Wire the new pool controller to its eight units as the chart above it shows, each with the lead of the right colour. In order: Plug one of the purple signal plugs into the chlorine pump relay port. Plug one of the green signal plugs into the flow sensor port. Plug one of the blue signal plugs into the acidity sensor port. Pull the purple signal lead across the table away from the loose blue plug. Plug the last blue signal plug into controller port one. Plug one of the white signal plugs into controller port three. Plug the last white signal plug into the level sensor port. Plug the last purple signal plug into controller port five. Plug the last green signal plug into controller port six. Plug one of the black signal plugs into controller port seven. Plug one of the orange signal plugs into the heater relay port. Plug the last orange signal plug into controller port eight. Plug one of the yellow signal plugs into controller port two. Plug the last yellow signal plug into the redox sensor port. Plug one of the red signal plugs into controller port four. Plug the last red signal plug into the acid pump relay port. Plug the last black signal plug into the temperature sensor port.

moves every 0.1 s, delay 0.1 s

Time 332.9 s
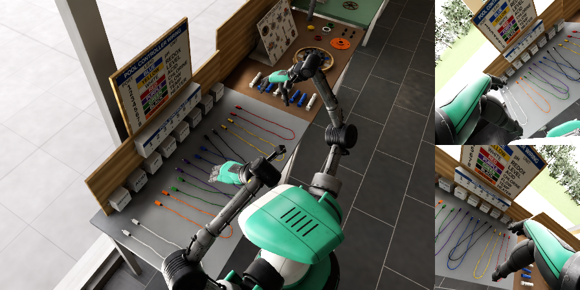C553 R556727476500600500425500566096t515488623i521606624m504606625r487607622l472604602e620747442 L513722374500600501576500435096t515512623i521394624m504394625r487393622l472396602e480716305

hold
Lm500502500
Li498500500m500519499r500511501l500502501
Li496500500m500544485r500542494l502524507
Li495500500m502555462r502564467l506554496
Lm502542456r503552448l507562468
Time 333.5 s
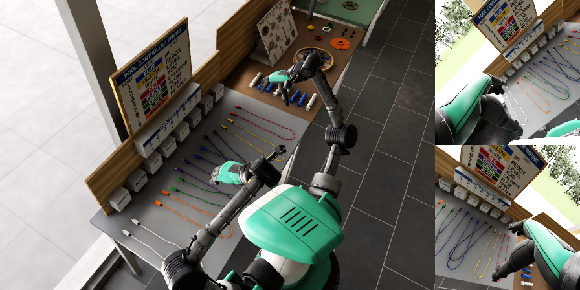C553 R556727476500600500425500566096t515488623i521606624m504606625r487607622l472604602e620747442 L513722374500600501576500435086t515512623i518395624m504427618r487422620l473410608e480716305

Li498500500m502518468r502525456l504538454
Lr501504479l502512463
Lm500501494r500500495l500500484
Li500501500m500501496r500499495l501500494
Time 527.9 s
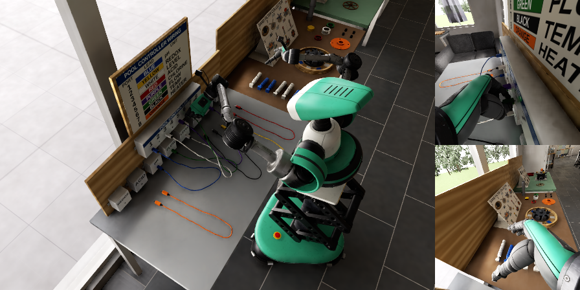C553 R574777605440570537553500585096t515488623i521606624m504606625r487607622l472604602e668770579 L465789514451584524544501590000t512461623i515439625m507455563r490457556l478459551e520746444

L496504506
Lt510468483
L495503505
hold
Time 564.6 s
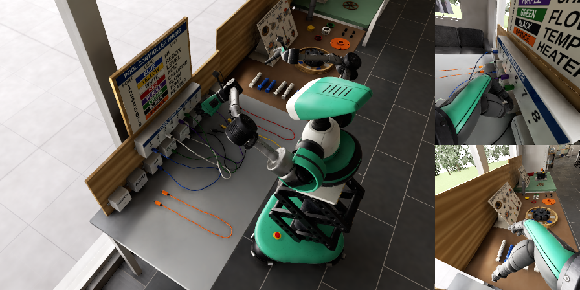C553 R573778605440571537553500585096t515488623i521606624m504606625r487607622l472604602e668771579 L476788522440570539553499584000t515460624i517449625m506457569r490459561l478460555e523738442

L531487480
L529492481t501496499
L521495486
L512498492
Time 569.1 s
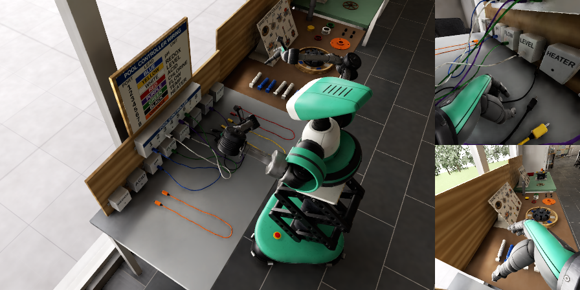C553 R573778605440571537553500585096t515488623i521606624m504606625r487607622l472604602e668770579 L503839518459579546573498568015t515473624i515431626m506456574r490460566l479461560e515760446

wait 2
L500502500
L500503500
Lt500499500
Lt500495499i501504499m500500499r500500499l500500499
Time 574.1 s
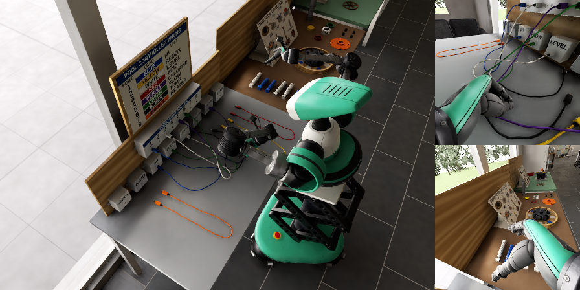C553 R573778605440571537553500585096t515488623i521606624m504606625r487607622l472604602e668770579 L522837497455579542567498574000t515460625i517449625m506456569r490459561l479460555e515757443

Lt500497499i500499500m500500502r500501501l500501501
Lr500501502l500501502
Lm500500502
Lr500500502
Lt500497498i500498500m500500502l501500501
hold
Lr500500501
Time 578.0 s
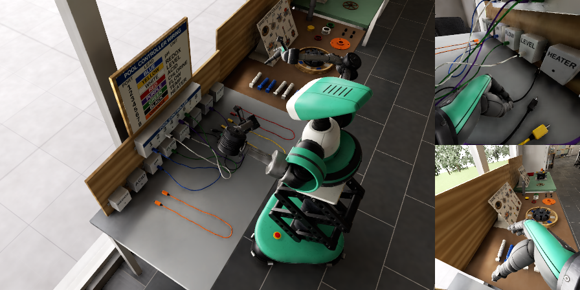C553 R573778605440571537553500585096t515488623i521606624m504606625r487607622l472604602e668770579 L503839517459579546573498568000t515459624i517449625m506456571r490460563l479461557e515760446

Lm500500497l501500498
L501500499m500500497r500500497l500500498
L506500495500499500500m500500497l500500498
L510500490500498500500m500500497r500499497l500500498
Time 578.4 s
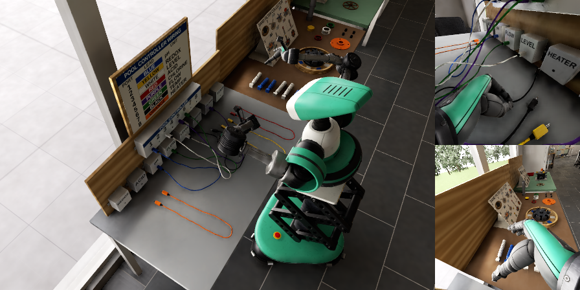C553 R573778605440571537553500585096t515488623i521606624m504606625r487607622l472604602e668770579 L503839517459579546573498569000t515459624i517449625m506456567r490460560l479461554e515760446

L513500486500497500500m500500497l500499498
L515500485500497500500m500500497r500499498
L515500485499497500500m500499498r500499498l500499499
L514500485l500499499e501497500
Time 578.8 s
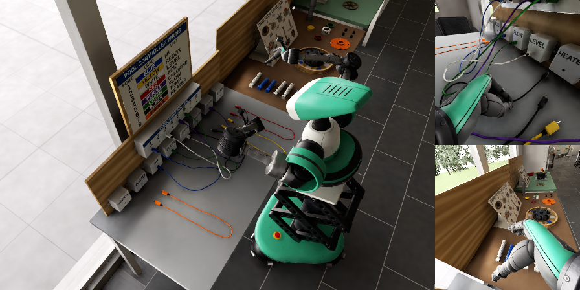C553 R573778605440571537553500585096t515488623i521606624m504606625r487607622l472604602e668770579 L509839511457579545570498571000t515459624i517449625m506456563r490459557l479460552e515759445

L514500485500499500500r499499499l500499499
L514500484500499500500r499498499
L515500484
L515500485500499500500
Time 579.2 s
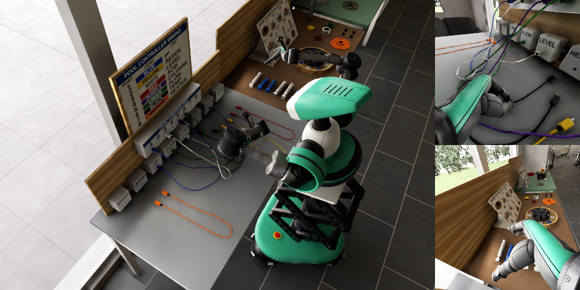C553 R573778605440571537553500585096t515488623i521606624m504606625r487607622l472604602e668770579 L515839505456579544569498573000t515459624i517449625m506455563r490457556l478459551e515759444

L514500485500498500500
L513500486
L511500488
L508500491500499500500
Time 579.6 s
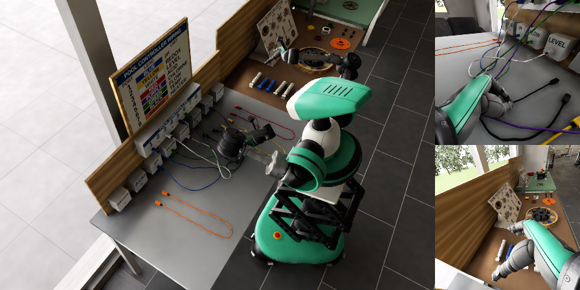C553 R573778605440571537553500585096t515488623i521606624m504606625r487607622l472604602e668770579 L521839499456579543567498574000t515459624i517449625m506455563r490457556l478458551e514759444

L504500495
hold
L501500500
hold
hold
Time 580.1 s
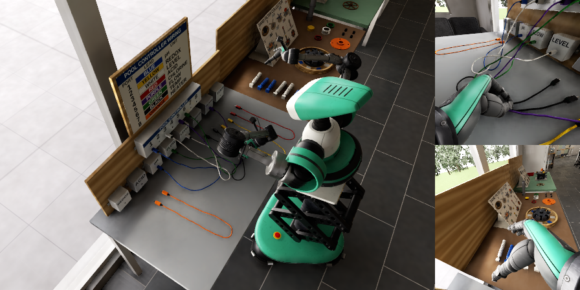C553 R573778605440571537553500585096t515488623i521606624m504606625r487607622l472604602e668770579 L522840497455579543567498574000t515459624i517449625m506455563r490457556l478458551e514759444

hold
L500499500t502491497i502510496m500500501r500500501l500500501
L500498500t501501499i500499499m500501505r501502503
L500497500t501511500i499488500m500499507r501504506l501502505
L500497500t500513500i498485500m500501509r500502505l501502507
L500493500r500501504
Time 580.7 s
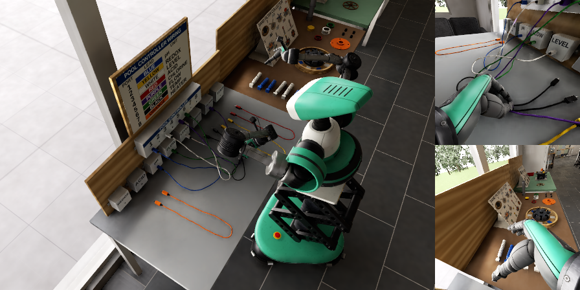C553 R573778605440571537553500585096t515488623i521606624m504606625r487607622l472604602e668770579 L522839497455579543567498574000t515461624i517447625m506456567r490459559l478459553e514759444

L499488500m500501504r500501503l500501504
L496480502r500500502l500500502e506477497
L493476504r500500502e508470494
L495483504
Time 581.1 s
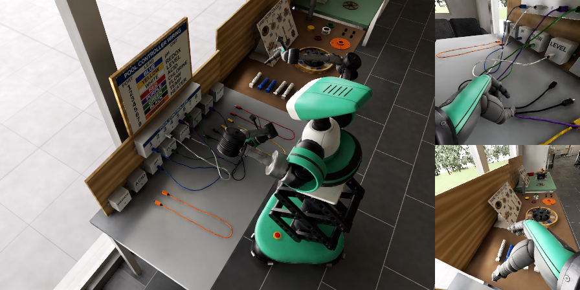C553 R573778605440571537553500585096t515488623i521606624m504606625r487607622l472604602e668770579 L522834497455579543567497574012t515472624i515434625m507456574r490461564l478461559e515754442

L498493501r500500502
L499499500
hold
hold
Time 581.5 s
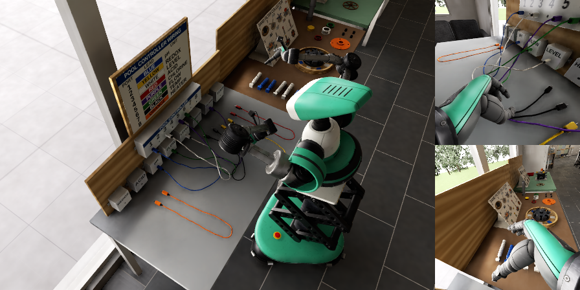C553 R573778605440571537553500585096t515488623i521606624m504606625r487607622l472604602e668771579 L520830498455579543567498574013t515472624i515434625m507456574r490460566l478461560e516750441

hold
L498494502500499500500
L494489506500497501500
L484489517500493501500
L474493527501489501500
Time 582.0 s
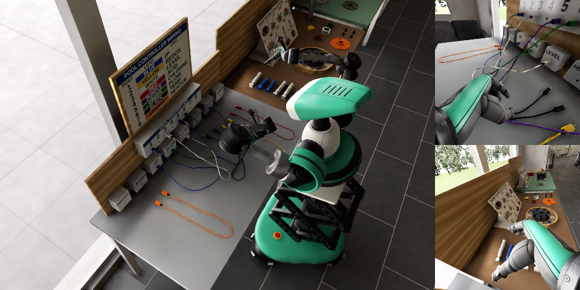C553 R573777605440571537553500585096t515488623i521606624m504606625r487607622l472604602e668771579 L519827499454578542565498576013t515472624i515434625m507456574r490460566l478461560e517749441

L469496532501486501500
L468496533501486502500
L470495530501488502500
L474496526502489502500
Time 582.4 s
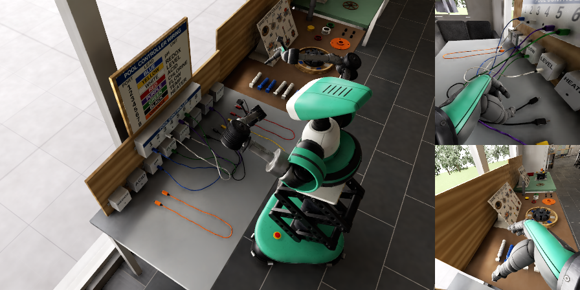C553 R573778605440571537553500585096t515488623i521606624m504606625r487607622l472604602e668771579 L507825512446577533550498586013t515472624i515434625m507456574r490460566l478461560e519752448

L481500520502492501500
L487505514501494501500
L492507508
L497507503
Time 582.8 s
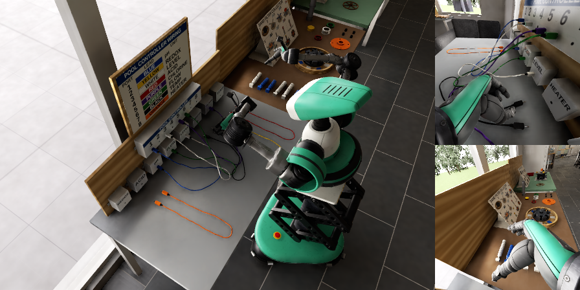C553 R573778605440571537553500585096t515488623i521606624m504606625r487607622l472604602e668771579 L497825520441576527538497592013t515472624i515434625m507456574r490460566l478461560e521757456

L500504500
hold
hold
hold
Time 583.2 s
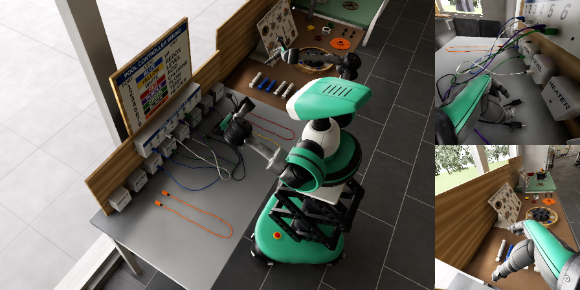C553 R573778605440571537553500585096t515488623i521606624m504606625r487607622l472604602e668771579 L497827521441576526538497593013t515472624i515434625m507456574r490460566l478461560e522758457

L495505499
L489511499
L484517498
L483518498
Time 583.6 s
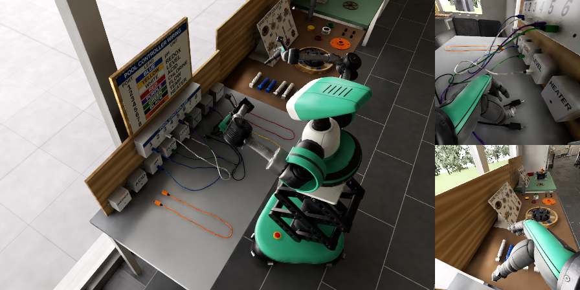C553 R573778605440571537553500585096t515488623i521606624m504606625r487607622l472604602e668771579 L495829521441576526538497593013t515472624i515434625m507456574r490460566l478461560e521759457

L487517499
L494515500
L498512500
L499508500
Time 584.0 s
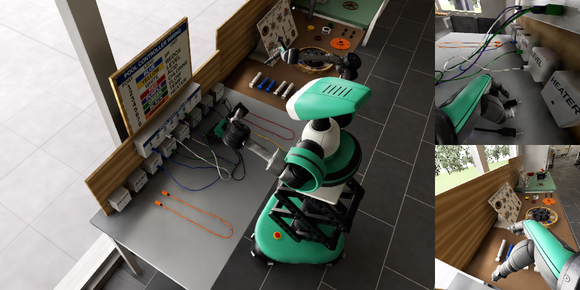C553 R573778605440571537553500585096t515488623i521606624m504606625r487607622l472604602e668771579 L489836520441576526538498593013t515472624i515434625m507456574r490460566l478461560e520764457

L499504500
L500501500
hold
hold
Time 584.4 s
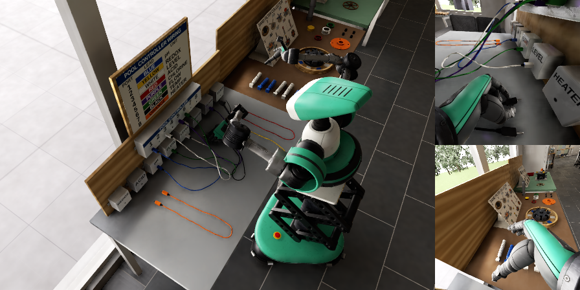C553 R573778605440571537553500585096t515488623i521606624m504606625r487607622l472604602e668771579 L489839520441576526538498593013t515472624i515434625m507456574r490460566l478461560e520765458

L500501500
L500502500
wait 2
L500499498t500496500i500505500
L499498497
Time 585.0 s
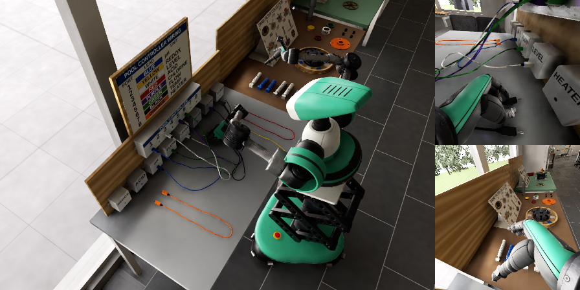C553 R573778605440571537553500585096t515488623i521606624m504606625r487607622l472604602e668771579 L489840520440576526538497593013t515472624i515434625m507456574r490460566l478461560e520765458

hold
L499498499t500497500i501505500
Lt500497500i501505500
Li501505500
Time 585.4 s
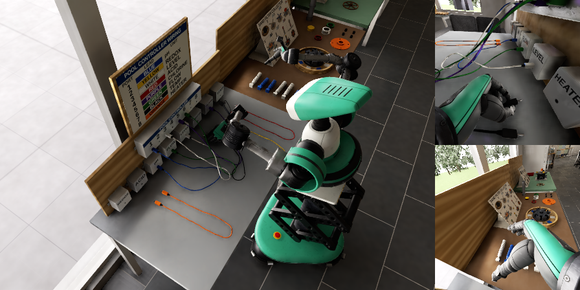C553 R573778605440571537553500585096t515488623i521606624m504606625r487607622l472604602e668771579 L488839520441576526538497592006t515468624i515439625m507456574r490460566l478461560e520765457

Lt500499500i500502499
Lt501493498i501507497m500500499r500499499l501500499
Lt501487496i502513495m500500497r500500497l501500497
Lt501485495i502514495
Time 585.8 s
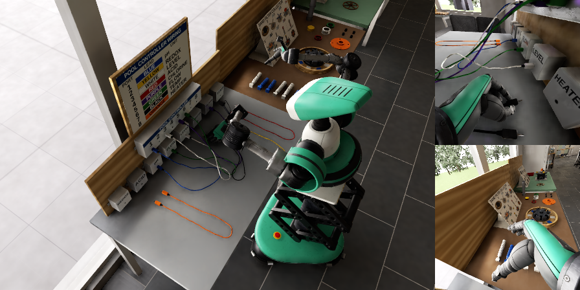C553 R573778605440571537553500585096t515488623i521606624m504606625r487607622l472604602e668771579 L488839520441576526538497592004t515468624i516442625m507456574r490460566l479461559e520765457

L501498500t501485495i502514495m500500497r500500497
L502490498m500500497r500500497l500500498
L504479496m500500497r500500497l500500498
L507465495m500500497r500500497l500500498
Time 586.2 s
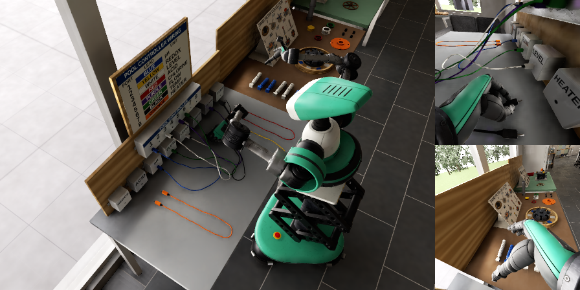C553 R573778605440571537553500585096t515488623i521606624m504606625r487607622l472604602e668771579 L489837519440576526538498592002t515466624i516443625m507456570r490460562l479461556e520764457

L509454493m500500497r500500497l501499498
L510447492
L510446492m500500497r500499498l500499498
L508447492500501500500e506469485
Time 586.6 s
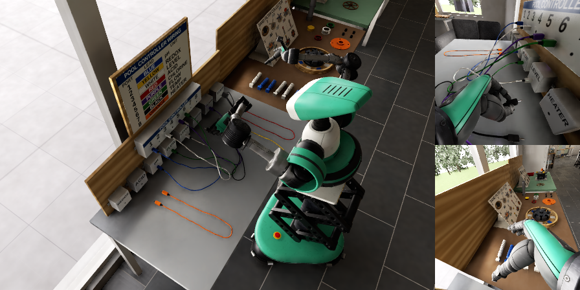C553 R573778605440571537553500585096t515488623i521606624m504606625r487607622l472604602e668771579 L492819517441576527538497592002t515466624i516443625m507456567r491460559l479460554e519753451

L504447491500503500500e507468481
L493450491500508500500m500499498r499499499l500499498e508465473
L482458493500512500500e506472471
L473473502500509500500
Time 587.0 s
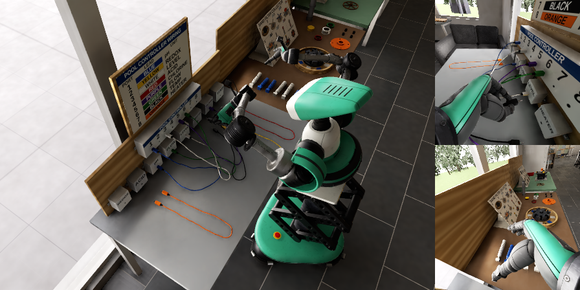C553 R573778605440571537553500585096t515488623i521606624m504606625r487607622l472604602e668770579 L493797513442576531544497590002t515466624i516443625m507455564r490459557l479459552e522740442

L471489511500505500500t502486496r500499499
L474497515
L481499513
L488500508
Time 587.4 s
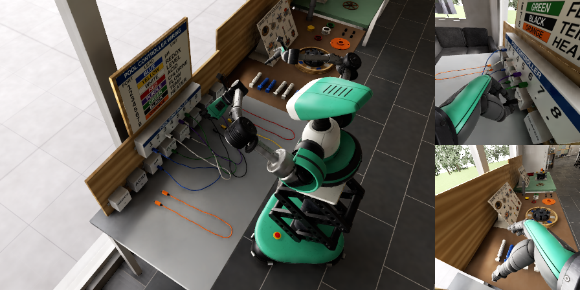C553 R573778605440571537553500585096t515488623i521606624m504606625r487607622l472604602e668770579 L482790516445576536552497585003t515466624i516443625m507454563r490458556l478458551e522737439

L494500504
hold
L499499501
L499500501
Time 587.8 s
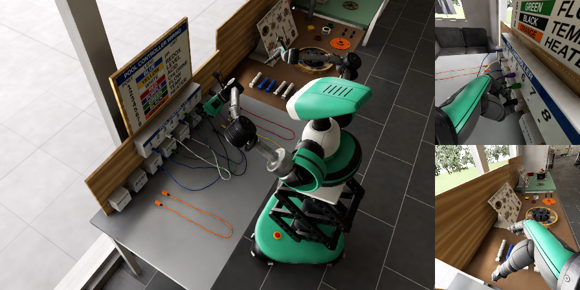C553 R573777605440571537553500585096t515488623i521606624m504606625r487607622l472604602e668770579 L479790519445575536552498585003t515466624i516443625m507454563r490458556l478458551e522739441

hold
hold
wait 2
L499499501499500499500
L497498503498499498500t503486495r500499500
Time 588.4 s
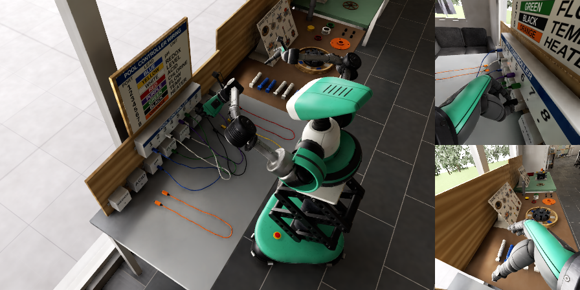C553 R573778605440571537553500585096t515488623i521606624m504606625r487607622l472604602e668770579 L478790519445575536552498585003t515466624i516443625m507454563r490458556l478458551e522739441

L497498504498499498500
L497498504498499498500
L497499503498499498500
L498499502
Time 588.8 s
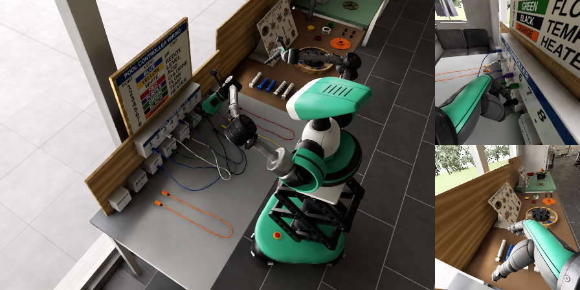C553 R573778605440571537553500585096t515488623i521606624m504606625r487607622l472604602e668770579 L477789520447578533551499586003t516466624i516442625m507454563r490457556l478458551e523740443

L498499502499500499500
L497499503
L497500503500500500500
L496500502
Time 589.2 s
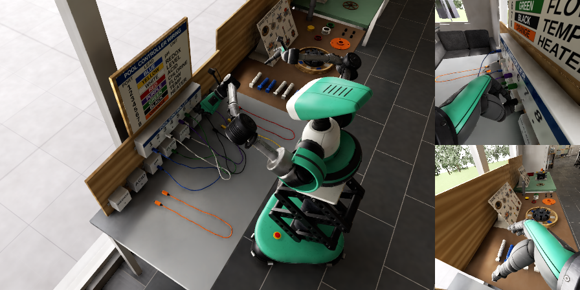C553 R573778605440571537553500585096t515488623i521606624m504606625r487607622l472604602e668770579 L476789521448579531550499586003t516466624i516442625m507454563r490457556l478458551e523740445

L496500502500499500500
L496500503
hold
hold
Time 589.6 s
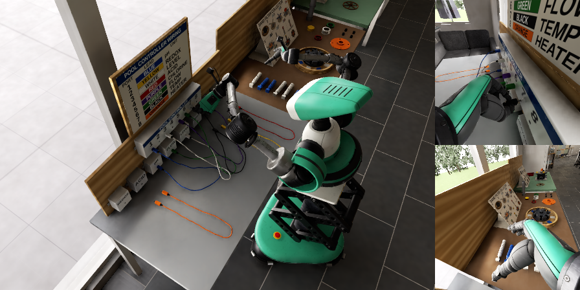C553 R573777605440571537553500585096t515488623i521606624m504606625r487607622l472604602e668770579 L475789522448579531549499587003t515466624i516442625m507454563r490457556l478458551e523741447

hold
hold
L496500503500499501500t504477491i504523490m500501500l500500501
L494500505t506465483i507533481
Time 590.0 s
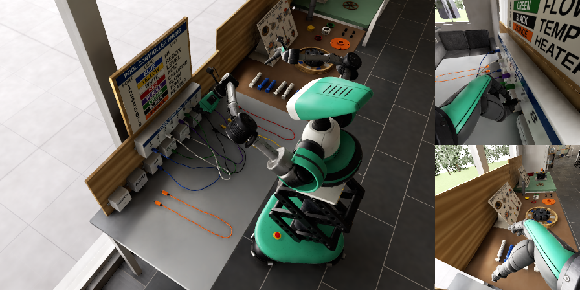C553 R573777605440571537553500585096t515488623i521606624m504606625r487607622l472604602e668770579 L474789522448579531549499587003t515466624i516442625m507454563r490457556l478458551e523741447

L494501506500498500500t506465482i507534480
L494501507500498500500i507535479
L494502508500498500500
L494503508500498501500t509467483i508536480l500500499
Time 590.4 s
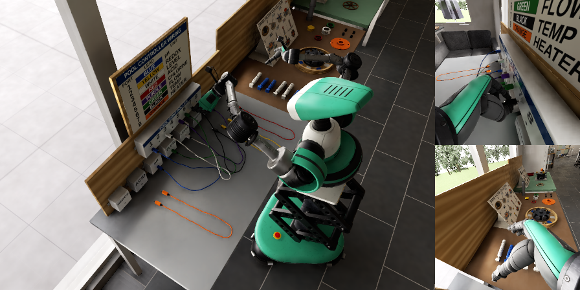C553 R574777605440570537553500585096t515488623i521606624m504606625r487607622l472604602e668770579 L473789523447580529547500588000t513464623i516442625m507455563r490457556l478458551e524743450

hold
L493504506t507467483i508537479
L493503505501500500500
L493502505
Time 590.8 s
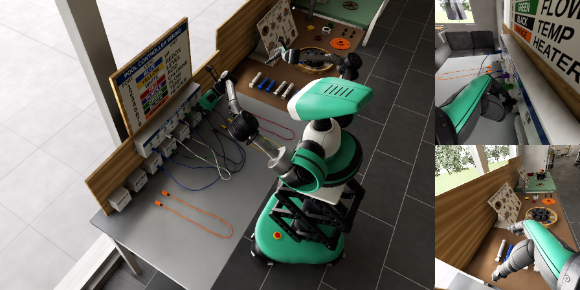C553 R574777605440570537553500585096t515488623i521606624m504606625r487607622l472604602e668770579 L473789524445579527545500590000t512463622i516441626m507455563r490457556l478458551e525743452

hold
hold
hold
L496501501501505500500
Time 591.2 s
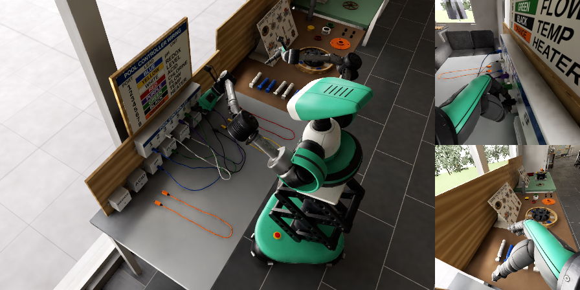C553 R574777605440570537553500585096t515488623i521606624m504606625r487607622l472604602e668770579 L472789524445579527544500590000t510462622i516441626m507455563r490457556l478458551e525744452

L497501498501508500500
L499501498
L500500499
L500500499
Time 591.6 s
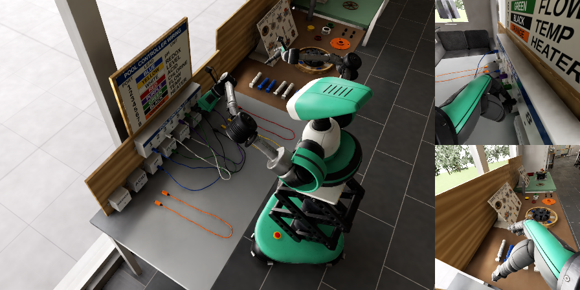C553 R574777605440571537553500585096t515488623i521606624m504606625r487607622l472604602e668770579 L472789524447579531550499587000t511463622i516441626m507455563r490457556l478458551e524742448

hold
L500500500500501500500
hold
Lt508470486i507534482m500499499
Lt507477490i505527487r499499499
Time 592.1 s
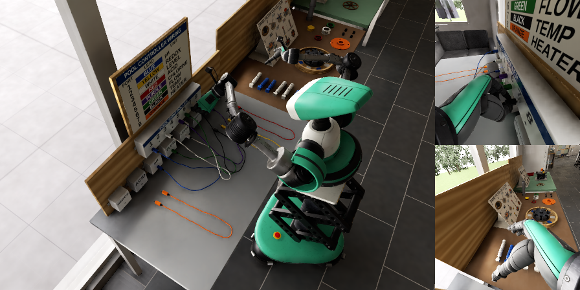C553 R573777605440571537553500585096t515488623i521606624m504606625r487607622l472604602e668770579 L473789523447579531550499586000t512463623i516441625m507455563r490457556l478458551e523742448

Lt506484494i504520492
Lt504488496i502516494
Lt503491498i500513496
Lt502493498i498511496
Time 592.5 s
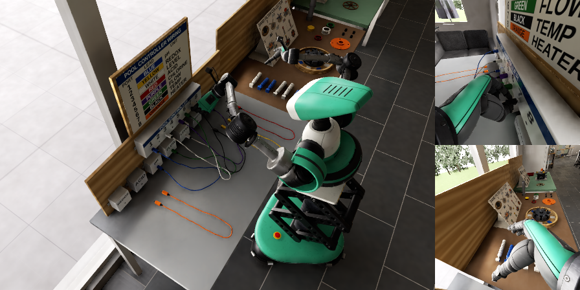C553 R573777605440571537553500585096t515488623i521606624m504606625r487607622l472604602e668770579 L473790523447579531550499586002t514464623i519441626m507454562r489456556l478458550e523742447

Lt503493499i501508498
Lt504489497i502510497m500501501r500501501l501500501
L500500501500499500500t505478491i504521491m500501503r500501502l501501502
L501499502500498500500t507466483i507533482
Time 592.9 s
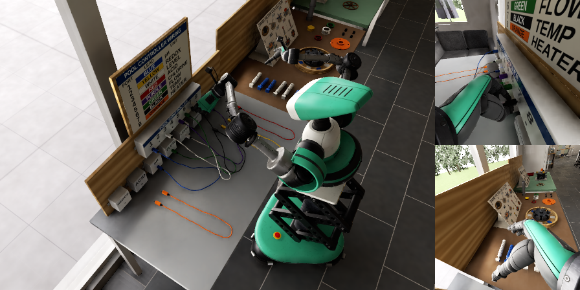C553 R573777605440571537553500585096t515488623i521606624m504606625r487607622l472604602e668770579 L473789523447579531551499586003t513466624i516442626m507455562r489457556l478458551e523742447

L500499502500498500500t507464481i507536479m500500501
L499499502i506537479m500500499r500500499l500499499
L498500503500499500500
L497501505500498500500m500500498r500499498
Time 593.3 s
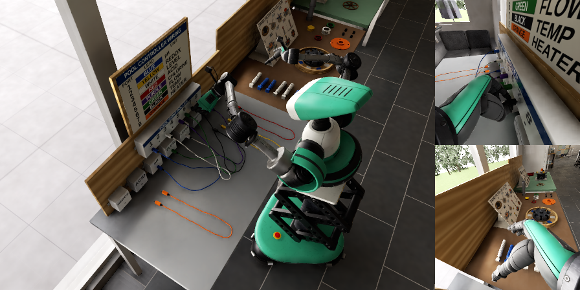C553 R573777605440571537553500585096t515488623i521606624m504606625r487607622l472604602e668770579 L473789524447579530548499588000t512464623i516442626m507455564r490458557l478459552e524742449

L497501507500498500500i508537478
L496501508500498500500
L495501507500498500500
L494501506
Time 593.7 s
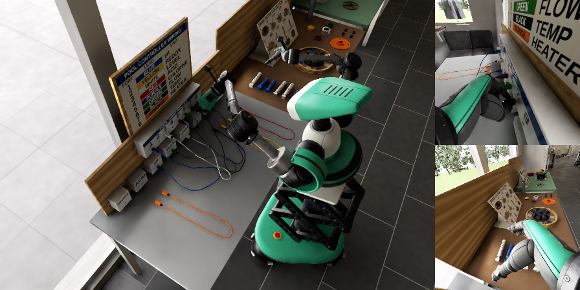C553 R574777605440571537553500585096t515488623i521606624m504606625r487607622l472604602e668770579 L472789524446579527545500589000t511462622i516441626m507455563r490457556l478458551e525744452

hold
L496502504
L496503505
L497503506
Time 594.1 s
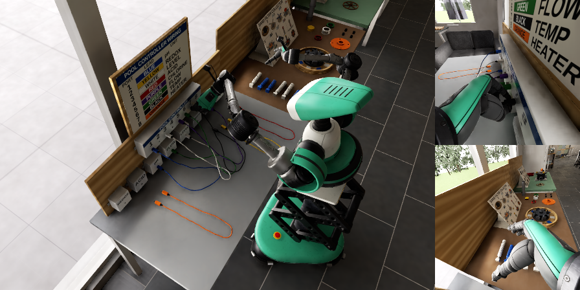C553 R574777605440571537553500585096t515488623i521606624m504606625r487607622l472604602e668770579 L472789525445580526544500590000t511462622i515440626m507455563r490457556l478458551e525744453

L497502506
Lt510468484i509539478
L496502505
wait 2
L497501503
L498501502501503500500
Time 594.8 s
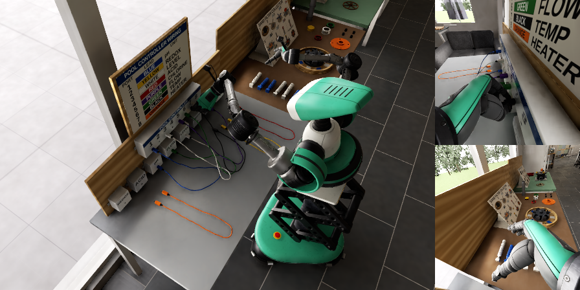C553 R574777605440570537553500585096t515488623i521606624m504606625r487607622l472604602e668770579 L472789525445579526544500590000t511461622i515440626m507455563r490457556l478458551e525744453

L499500500501506500500
L499499499501507500500
L500499499
hold
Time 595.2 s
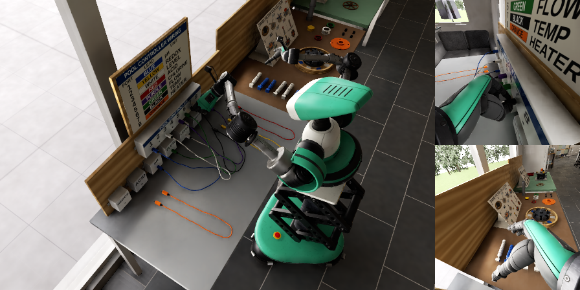C553 R573777605440571537553500585096t515488623i521606624m504606625r487607622l472604602e668770579 L472789524447579531550499587000t512463623i516441626m507455562r490457556l478458551e524743450

L500499500
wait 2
Lt504482493i504521492
Lt500499500i500500501
Lt500501500i499499500
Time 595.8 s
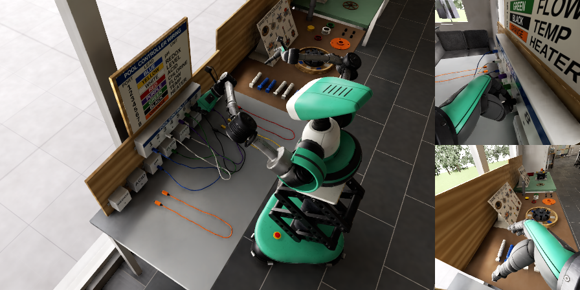C553 R573777605440571537553500585096t515488623i521606624m504606625r487607622l472604602e668770579 L472789524447579531550499587000t513463623i517440626m507455562r490457556l478458551e524742449

L499499501t500501500i499499500
Lt500501500i499499499
Lt501502499i500498499
Lt501508500i499494499m500501504r500502503l501502502
